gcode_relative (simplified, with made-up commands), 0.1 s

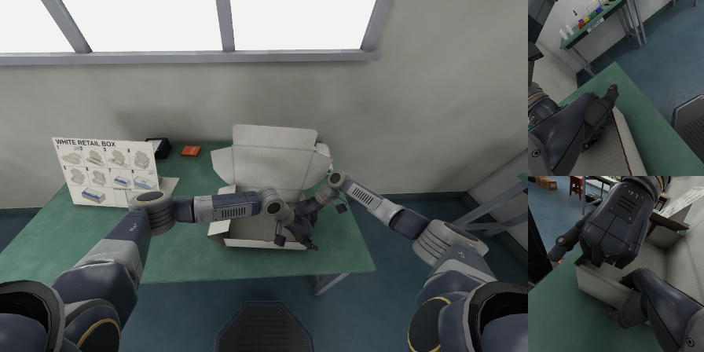R 429 -162 785, -31 -4 -95, -2 100 -3, 20, tips 15 29 125, 21 64 126, 4 64 125, -12 64 122, -28 66 109. L 355 -116 817, -11 6 -99, 1 100 6, 0, tips 54 -100 77, 23 -46 56, 5 -46 57, -12 -42 47, -29 -43 49. Base. Head 0 48. Camera 107 2 1453, 67 0 -74, 0 -100 0

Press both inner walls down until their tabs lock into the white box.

T1 G91 G1 X-0.4 Y-0.7 Z0.2 A0.0 B0.0 C0.0 S19.4
T2 G91 G1 X0.9 Y-0.4 Z6.4 A-1.2 B0.6 C-0.1 S0.0
